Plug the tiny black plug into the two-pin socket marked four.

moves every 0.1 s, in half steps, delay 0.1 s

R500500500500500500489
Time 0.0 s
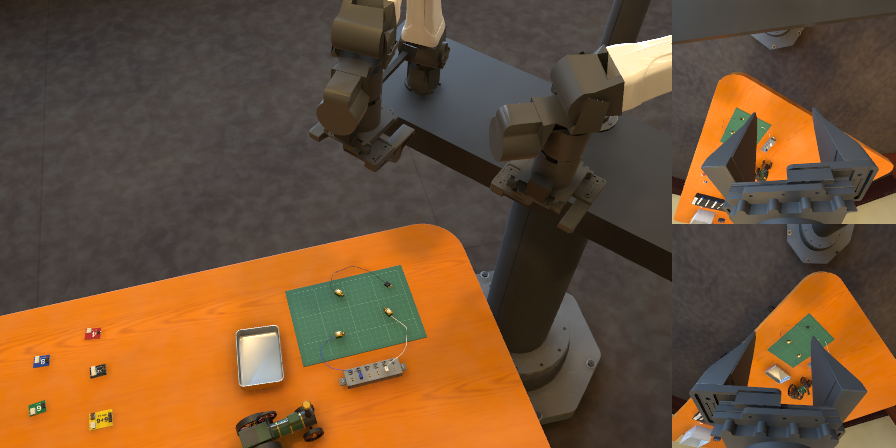C553 R510719448501600500579500439075 L575716417500600500579499439075

R500504494500506497500
R501508489500514494500
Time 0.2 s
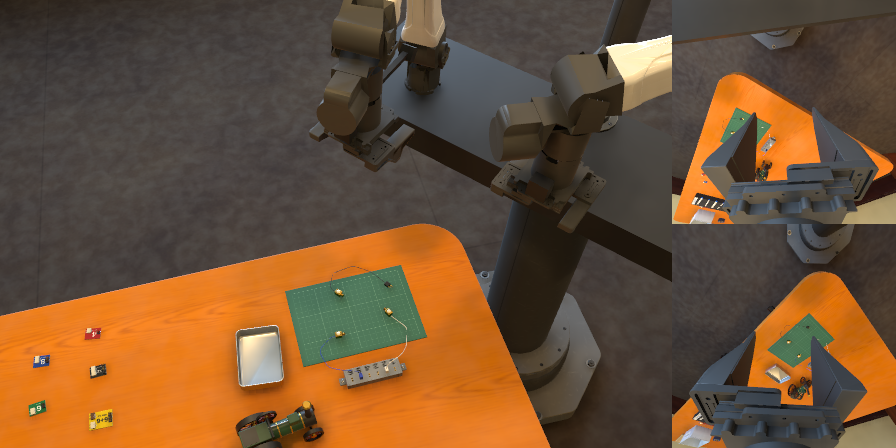C553 R510719448501600500579500439075 L575716417500600500579499439075

R501514480502524490500
R500520473502532487484
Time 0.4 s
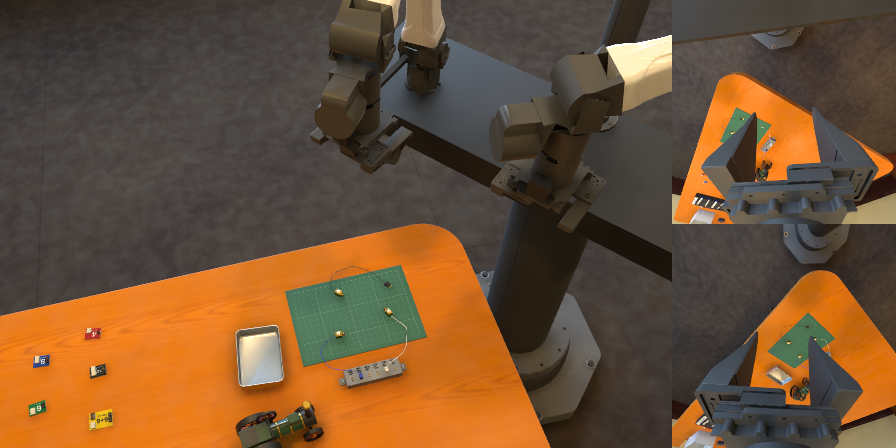C553 R510720447503600501576498435064 L575716417500600500579499439075

R499526466502536485500
R499528466502538485500
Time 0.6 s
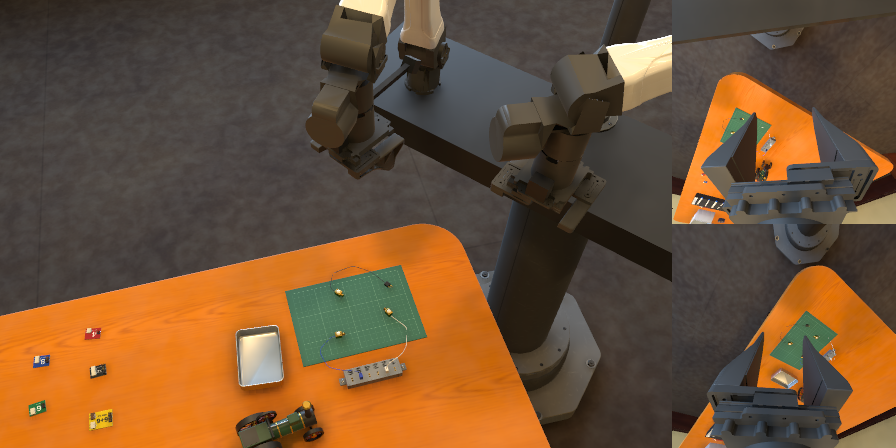C553 R510722445508600501567495426053 L575716417500600500579499439075

R500530465502538485500
R500532465501538486488
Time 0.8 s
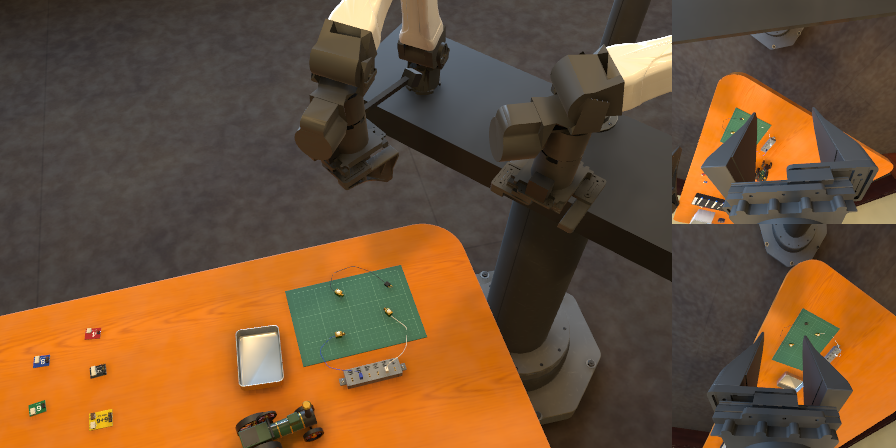C553 R511725441513599501557493418053 L575716417500600500579499439075

R502536463499538484500
R502536463501538483500
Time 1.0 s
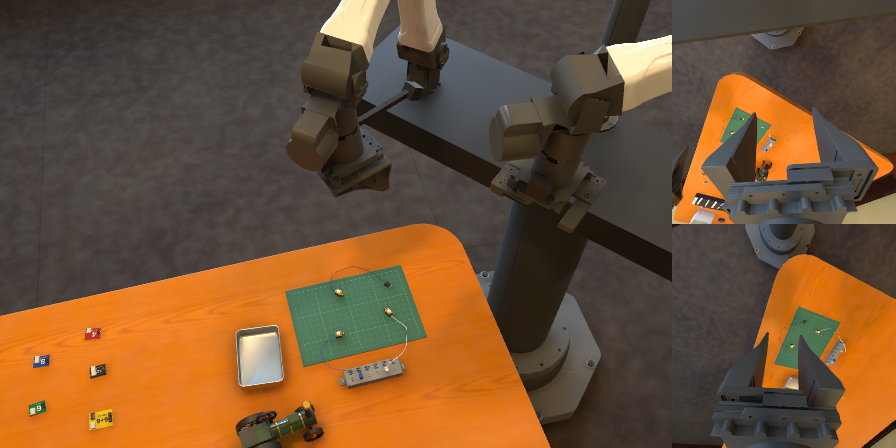C553 R511728438518598499546491411041 L575716417500600500579499439075

R502538466502538485500
R503540468502538485489
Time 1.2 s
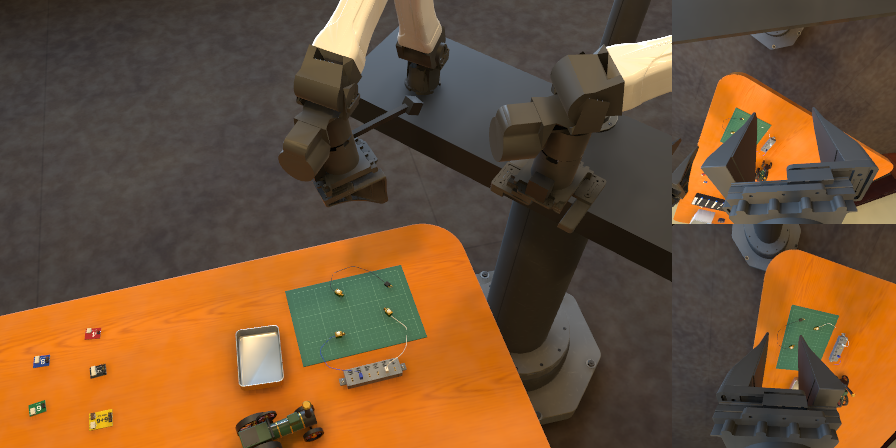C553 R511731434523597496533488406041 L575716417500600500579499439075

R504540469502538485500
R506542471504538483500
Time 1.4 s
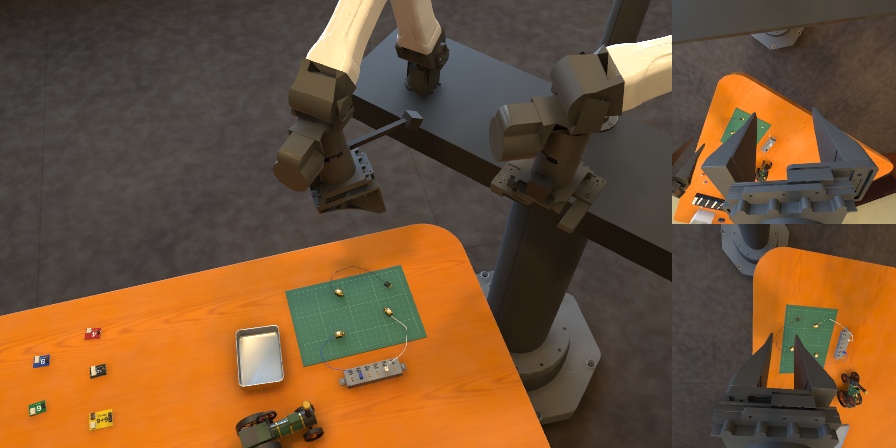C553 R511735431527596493520488403030 L575716417500600500579499439075

R504544472504536483500
R504546472502536485489
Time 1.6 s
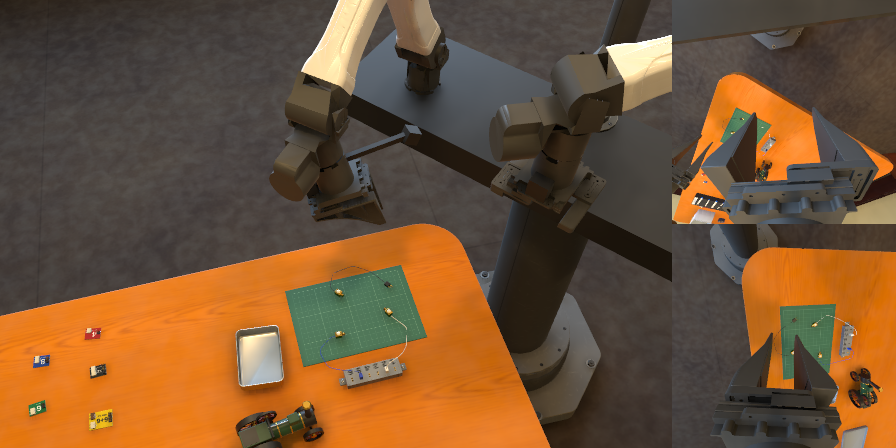C553 R512738428531595491507488401030 L575716417500600500579499439075

R504546472502538485500
R504546475504538483500
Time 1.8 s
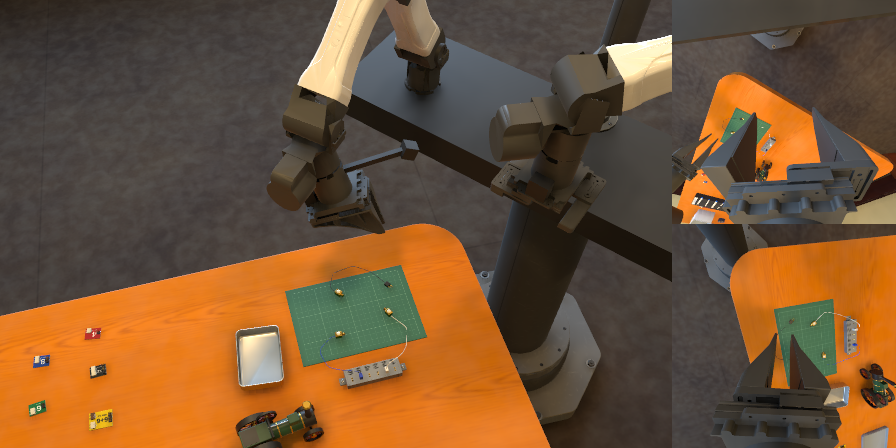C553 R512743425535593487494488401019 L575716417500600500579499439075

R504546478502538482500
R502548479501538483500
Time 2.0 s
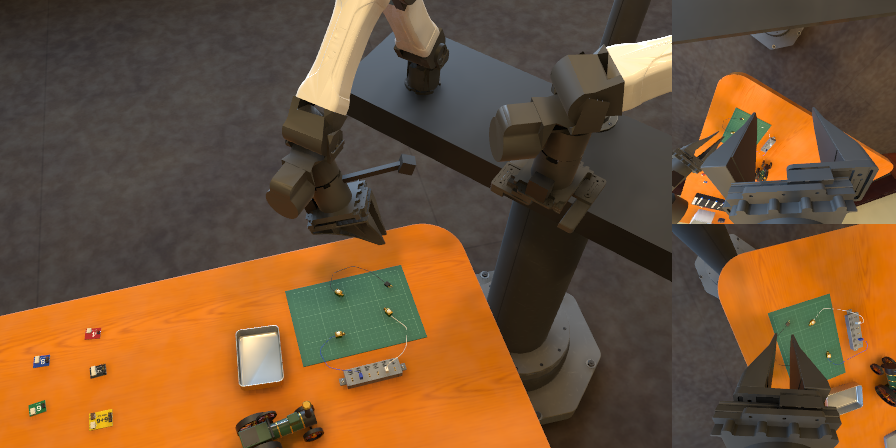C553 R512747423538591483481490402019 L575716417500600500579499439075

R502548482502538485500
R504548483504538483500
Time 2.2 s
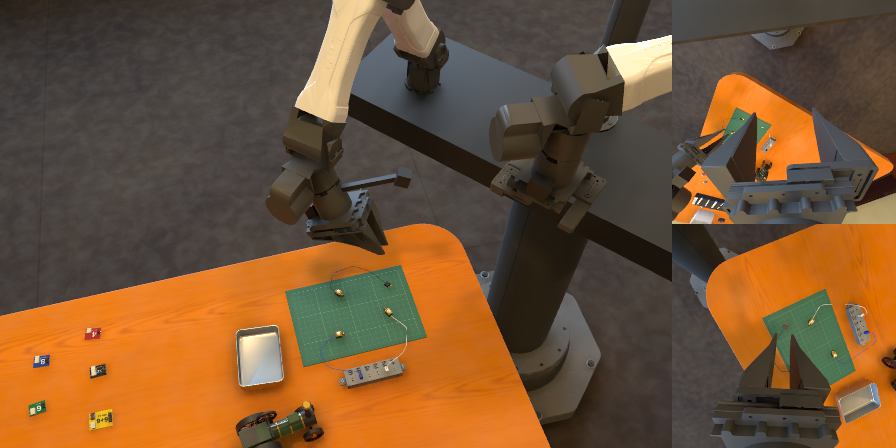C553 R513753420540589477465492407019 L575716417500600500579499439075

R506546486504538483500
R506544489504538483500
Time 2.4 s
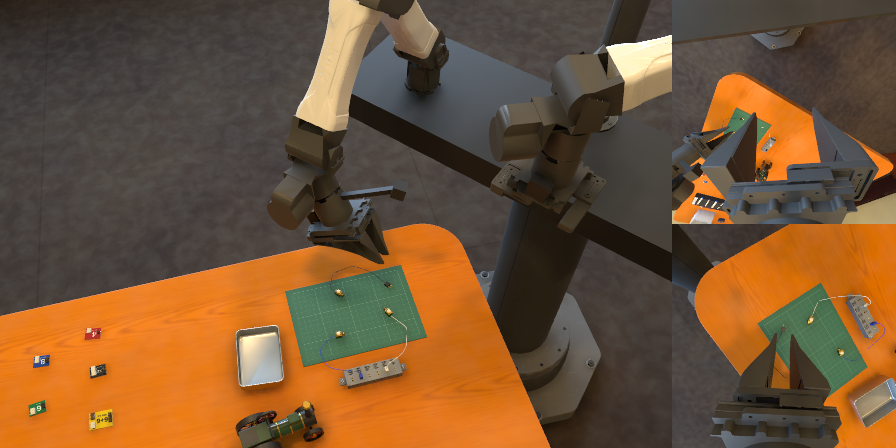C553 R513756419542587474456494410019 L575716417500600500579499439075

R505540493502534485500
R502536496501530486500
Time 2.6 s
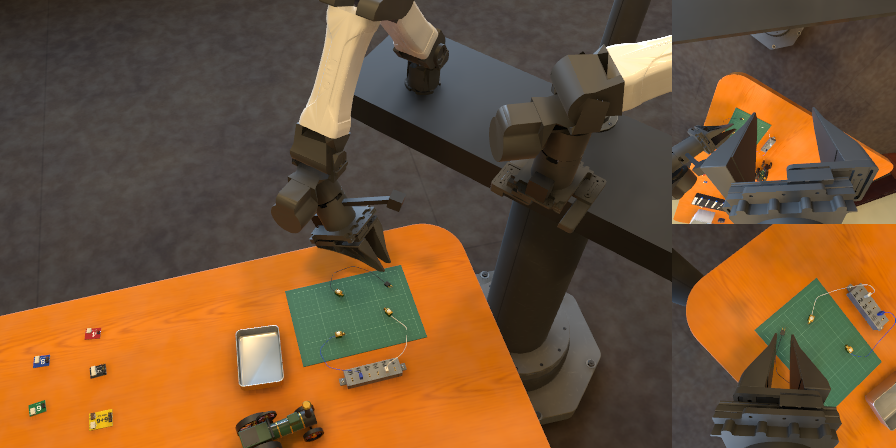C553 R513760418543585469445498417019 L575716417500600500579499439075

R501528499501522489500
R501518499502516493500
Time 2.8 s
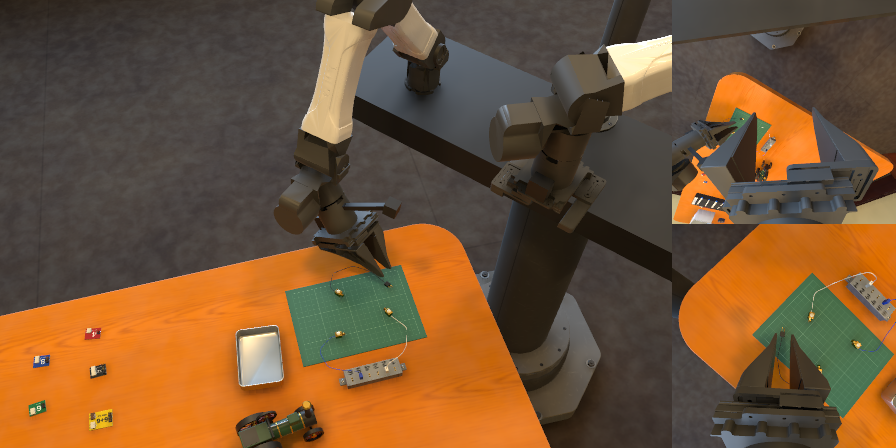C553 R513763417543583465437500422019 L575716417500600500579499439075

R501510501502510496500
R500506503
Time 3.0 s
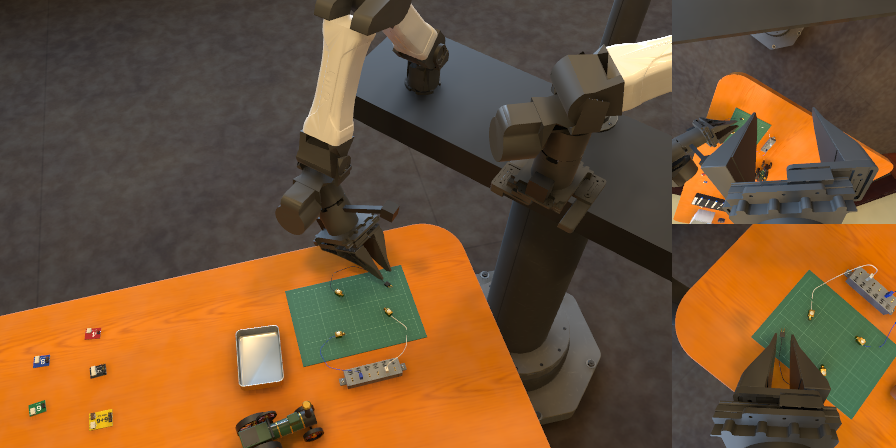C553 R513764417543583464434502425019 L575716417500600500579499439075

hold
hold
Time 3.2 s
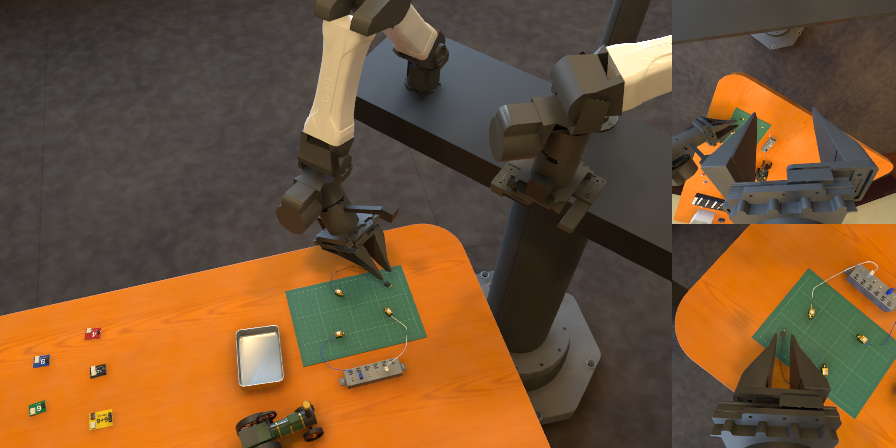C553 R514765417543583464433502426019 L575716417500600500579499439075

R506514497500502497500
R510524496502504496500
R509528498
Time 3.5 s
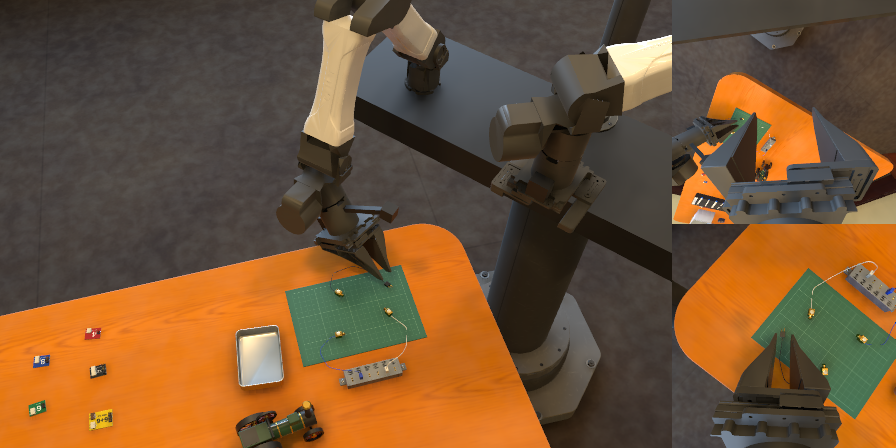C553 R514765417543583463433502426019 L575716417500600500579499439075

R507522499
hold
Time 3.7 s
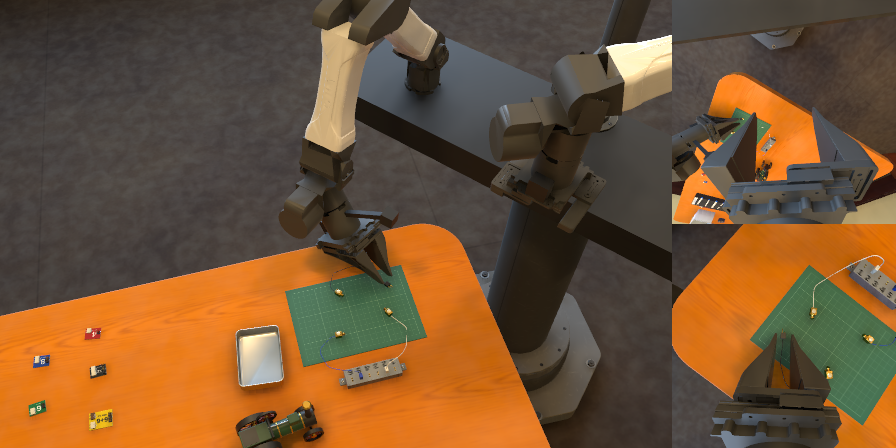C553 R515768417543582463432503427019 L575716417500600500579499439075

R503506500
hold
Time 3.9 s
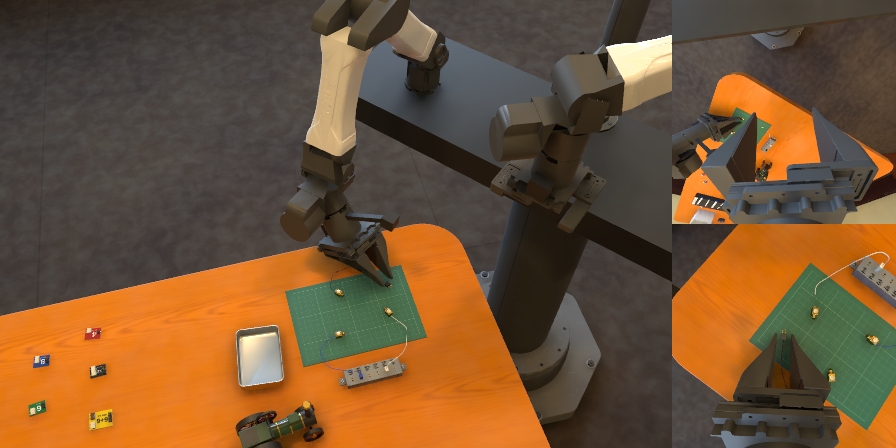C553 R515769416543582463432503427019 L575716417500600500579499439075

hold
R503504500501500499500
R504508502503500497500
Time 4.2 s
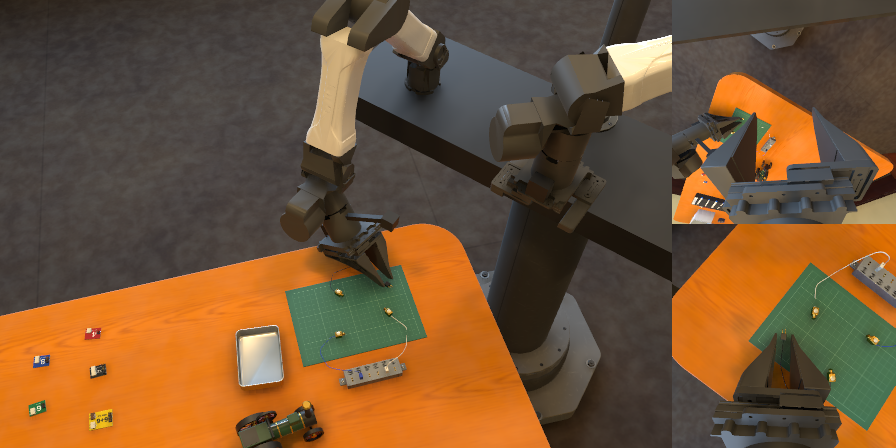C553 R515769416543582463432503427019 L575716417500600500579499439075

hold
R503508500
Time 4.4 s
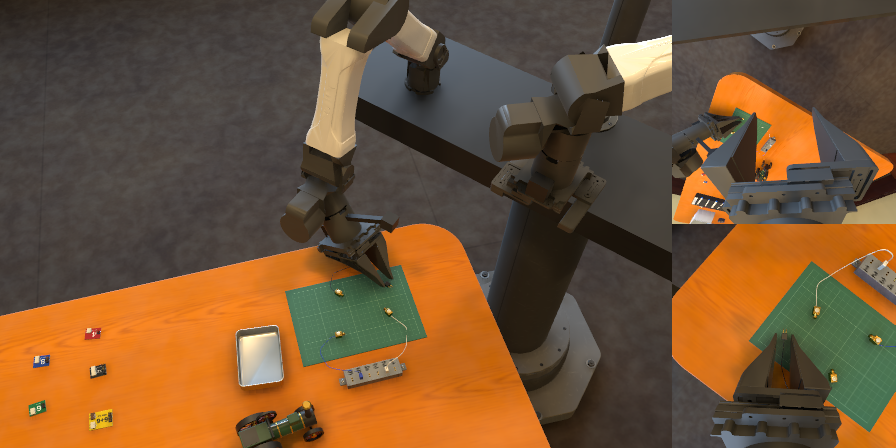C553 R515770417544582464432505427019 L575716417500600500579499439075

R501508499
R501512499500500500494
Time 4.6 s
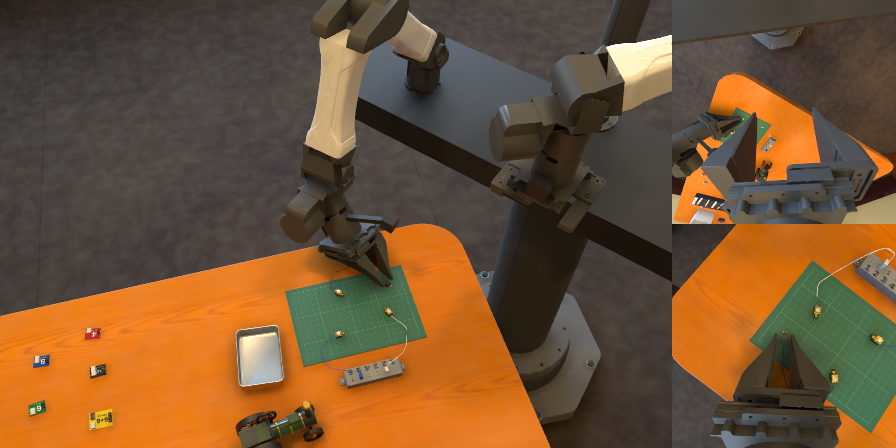C553 R515770417544582464432505427018 L575716417500600500579499439075

hold
R503512500501500499496
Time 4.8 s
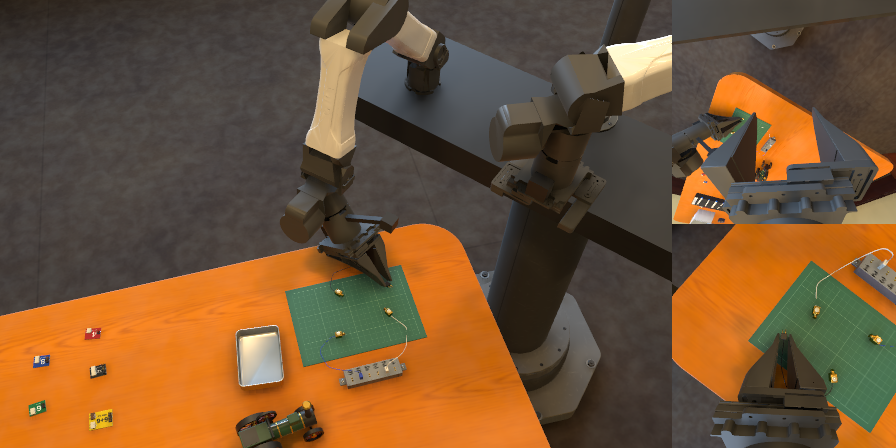C553 R515770417544582464432504427012 L575716417500600500579499439075

hold
R503512503503498500497
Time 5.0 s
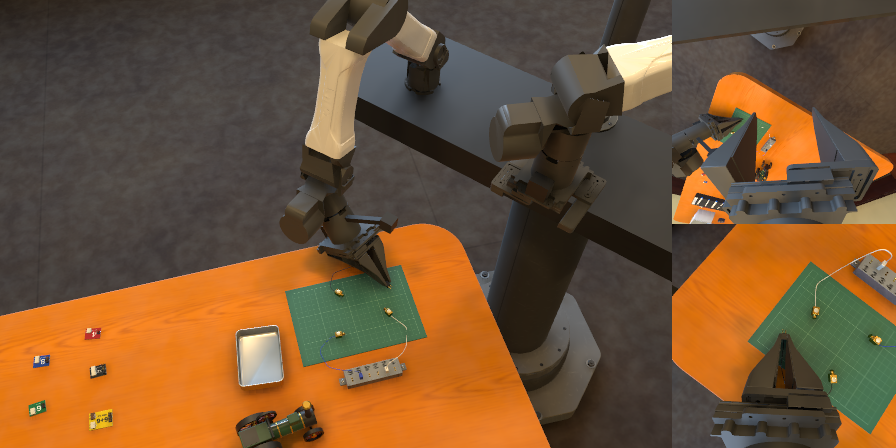C553 R515770416544582463431504427007 L575716417500600500579499439075

hold
R504510504
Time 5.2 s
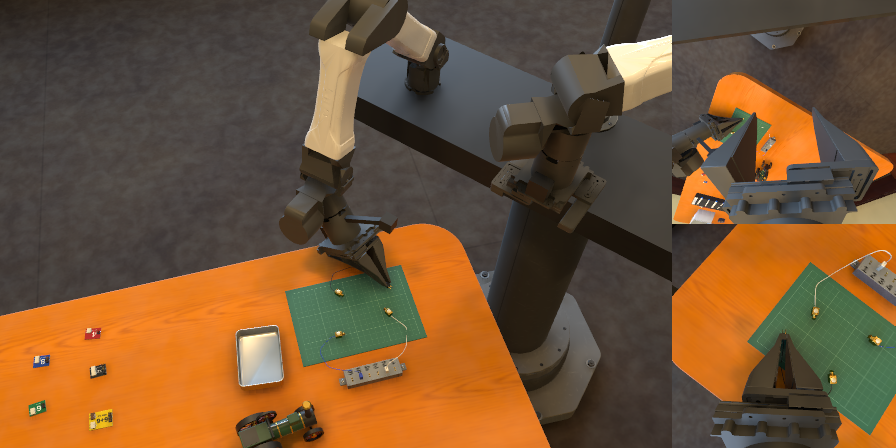C553 R515770416545582463432504427007 L575716417500600500579499439075

R504500504
R503490503
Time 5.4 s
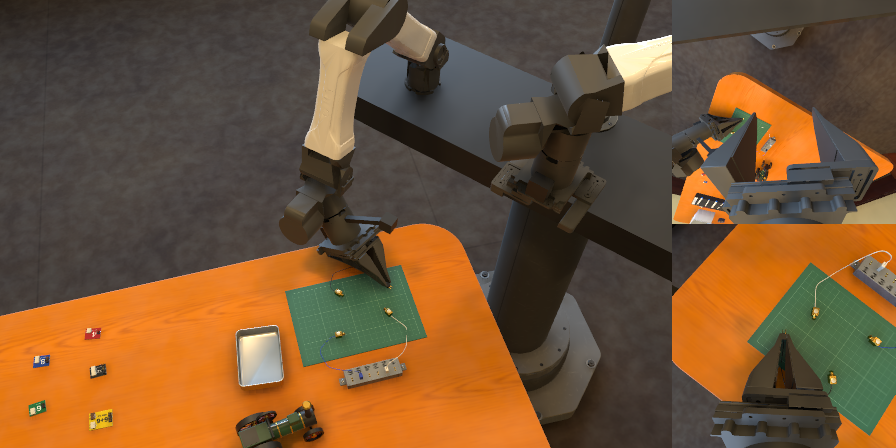C553 R515770416545582464432505427007 L575716417500600500579499439075

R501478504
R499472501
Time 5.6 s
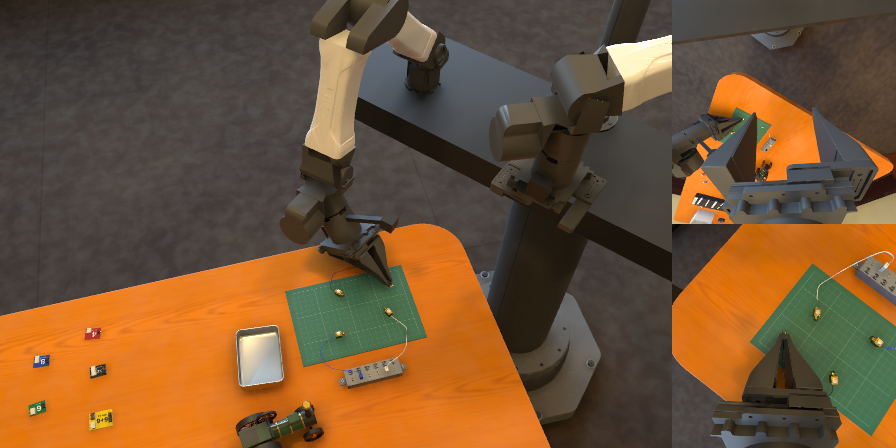C553 R515769417545582464432506427007 L575716417500600500579499439075

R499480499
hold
